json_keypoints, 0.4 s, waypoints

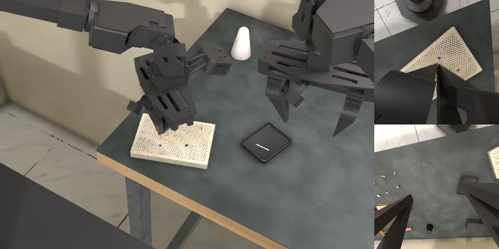R 380 -180 198, 5 -9 -99, -7 99 -10, 66. L 361 49 61, 1 0 -100, 56 83 0, 1. Camera -139 -268 732, 59 32 -74, 51 -86 3
{"right": {"points": [373.5, -169.5, 316.9, 383.0, -223.2, 201.7, 376.8, -137.8, 193.5]}, "left": {"points": [360.3, 49.4, 180.9, 366.9, 57.6, 60.9, 355.2, 40.3, 60.9]}}

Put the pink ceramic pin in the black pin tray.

{"right": {"points": [373.5, -169.6, 316.8, 383.0, -223.2, 201.5, 376.9, -137.8, 193.4]}, "left": {"points": [393.1, 7.1, 188.2, 433.1, -20.2, 78.0, 419.6, -34.9, 78.5]}}
